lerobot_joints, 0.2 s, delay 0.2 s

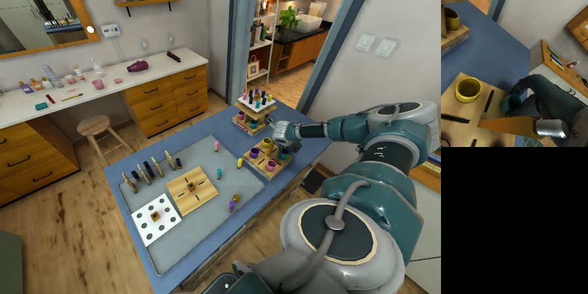R joints 67 90 -107 89 49 -62 121, 354 -640 79, 0 1 -100, -14 -99 -1, 37, tips 15 19 124, 24 71 126, 6 73 125, -11 43 56, -22 42 51. Torso joints 858. Base. Head -39 48. Camera 156 -57 717, 50 -42 -76, -63 -78 1
{"j1.pos": 67.5, "j2.pos": 90.1, "j3.pos": -106.8, "j4.pos": 89.0, "j5.pos": 48.7, "j6.pos": -62.1, "j7.pos": 121.5, "grip.pos": 39, "thumb_x.pos": 14.8, "thumb_y.pos": 19.4, "thumb_z.pos": 124.3, "index_x.pos": 23.7, "index_y.pos": 70.9, "index_z.pos": 125.6, "middle_x.pos": 6.0, "middle_y.pos": 72.5, "middle_z.pos": 125.3, "ring_x.pos": -10.5, "ring_y.pos": 43.3, "ring_z.pos": 55.8, "little_x.pos": -21.8, "little_y.pos": 41.5, "little_z.pos": 51.2, "t1.pos": 857.9, "forward.pos": 0.0, "left.pos": 0.0, "turn_left.pos": 0.0, "pan.pos": -39.1, "tilt.pos": 47.9}

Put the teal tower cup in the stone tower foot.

{"j1.pos": 66.5, "j2.pos": 89.0, "j3.pos": -107.2, "j4.pos": 87.9, "j5.pos": 48.6, "j6.pos": -61.0, "j7.pos": 122.4, "grip.pos": 23, "thumb_x.pos": 15.7, "thumb_y.pos": 32.4, "thumb_z.pos": 121.7, "index_x.pos": 22.7, "index_y.pos": 64.1, "index_z.pos": 124.0, "middle_x.pos": 6.0, "middle_y.pos": 66.0, "middle_z.pos": 123.4, "ring_x.pos": -10.8, "ring_y.pos": 43.6, "ring_z.pos": 55.5, "little_x.pos": -21.3, "little_y.pos": 41.5, "little_z.pos": 51.3, "t1.pos": 857.9, "forward.pos": 0.0, "left.pos": -0.1, "turn_left.pos": 0.0, "pan.pos": -39.1, "tilt.pos": 48.0}
